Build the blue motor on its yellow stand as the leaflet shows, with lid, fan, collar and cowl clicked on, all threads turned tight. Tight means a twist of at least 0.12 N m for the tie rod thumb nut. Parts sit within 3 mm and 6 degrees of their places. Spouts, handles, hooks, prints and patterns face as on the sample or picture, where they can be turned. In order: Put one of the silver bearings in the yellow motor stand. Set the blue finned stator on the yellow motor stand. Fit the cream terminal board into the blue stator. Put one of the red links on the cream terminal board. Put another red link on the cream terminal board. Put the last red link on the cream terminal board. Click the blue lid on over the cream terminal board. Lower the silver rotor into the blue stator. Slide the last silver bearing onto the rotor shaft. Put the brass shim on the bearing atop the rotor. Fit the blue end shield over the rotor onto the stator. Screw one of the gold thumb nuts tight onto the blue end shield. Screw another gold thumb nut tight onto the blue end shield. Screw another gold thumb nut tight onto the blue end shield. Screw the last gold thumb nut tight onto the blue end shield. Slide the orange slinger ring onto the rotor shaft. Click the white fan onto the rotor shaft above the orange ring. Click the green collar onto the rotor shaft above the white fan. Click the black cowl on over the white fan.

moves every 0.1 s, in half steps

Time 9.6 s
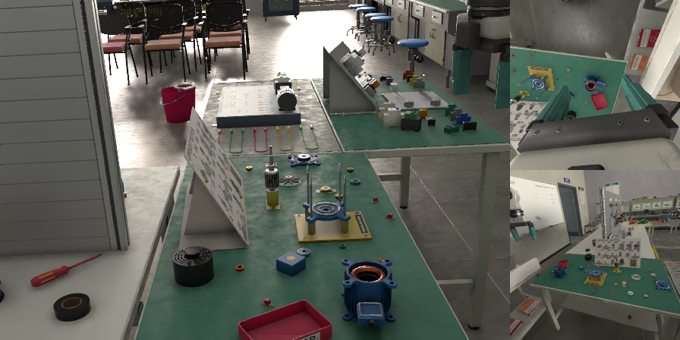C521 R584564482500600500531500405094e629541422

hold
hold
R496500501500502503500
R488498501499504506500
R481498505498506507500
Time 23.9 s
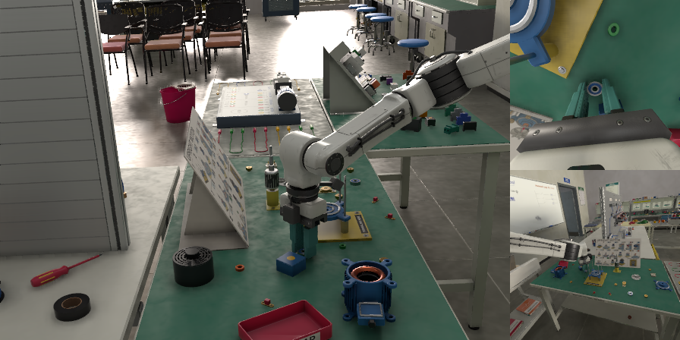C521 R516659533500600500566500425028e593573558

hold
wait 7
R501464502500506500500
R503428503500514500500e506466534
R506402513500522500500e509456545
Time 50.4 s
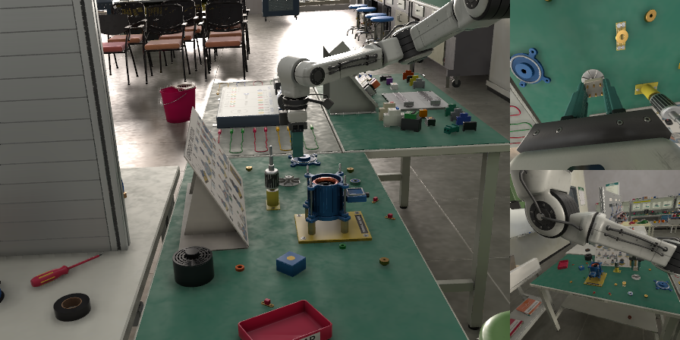C521 R519638636501600500504500400031e601569658

B490539500
B488545500
B487549501
B487550501
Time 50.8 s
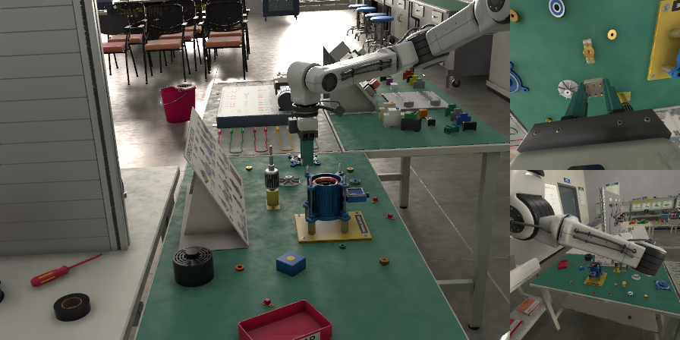C521 R525638616501600500504500400031e606569639

B487549500
B488545500
B490538501
B492530501
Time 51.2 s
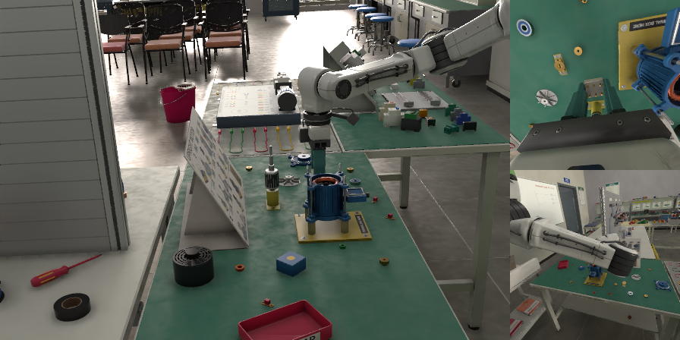C521 R530638597501600500505500400031e612569620

B494521500
B497510500
hold
hold
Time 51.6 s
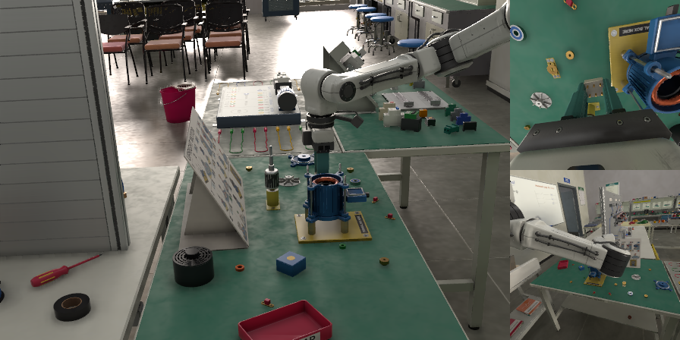C521 R532638591501600500505500400031e613569614

hold
R507470488
R514440477
R520418467500502500500
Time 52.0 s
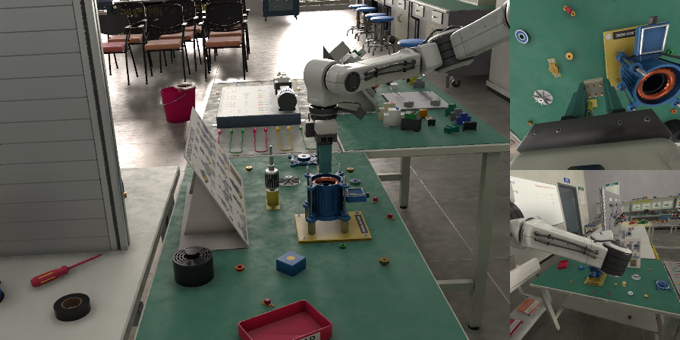C521 R533632589500600500505500400031e614567615

R524416462
R532430447
R542452429499502498500e502494508
R547478420e499506502
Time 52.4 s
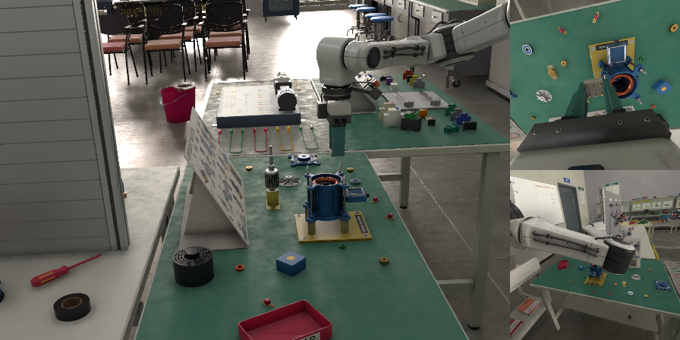C521 R541618576501600500503500400031e616564617

R547502420e501520496
R539536433500502500500e504534486
R527564450e508542483
R515572473498502501500
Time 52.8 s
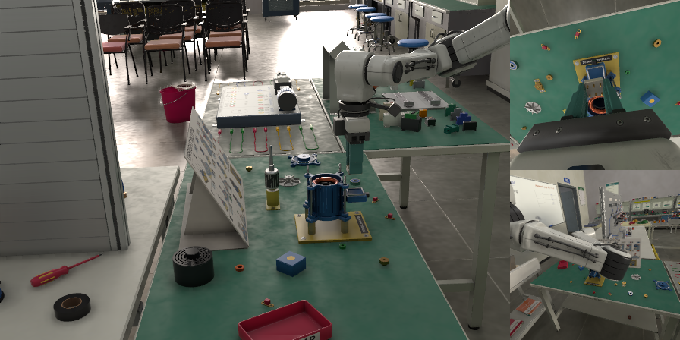C521 R548626564501600500502500400031e616570615

R506562492
R502538499
hold
hold
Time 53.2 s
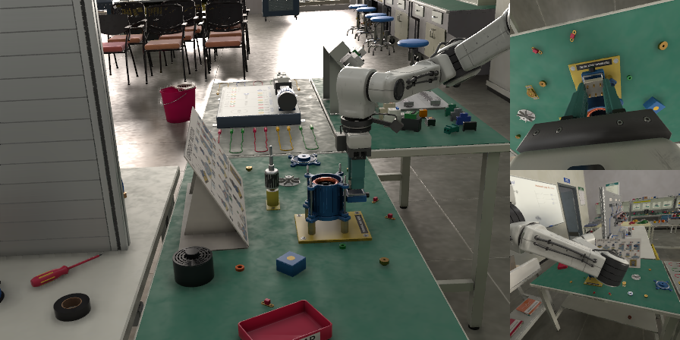C521 R548633563500600500501500400031e618575613

hold
hold
R499510502
R497522503
R498524501
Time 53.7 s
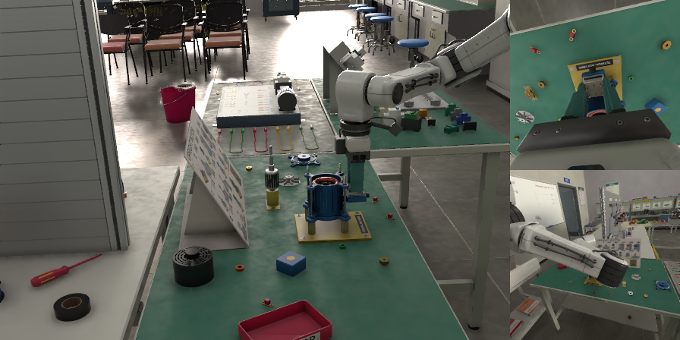C521 R548636563500600500501500400031e618576613

R500518500
R500510500
hold
hold
R500502500
R500500500500500500512
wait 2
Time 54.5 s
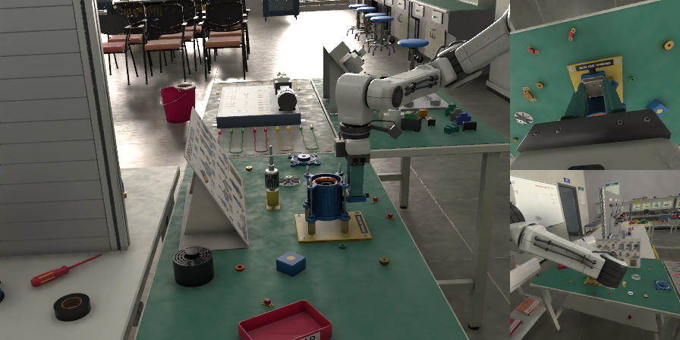C521 R548637563500600500502500400031e618576613

hold
hold
hold
hold
hold
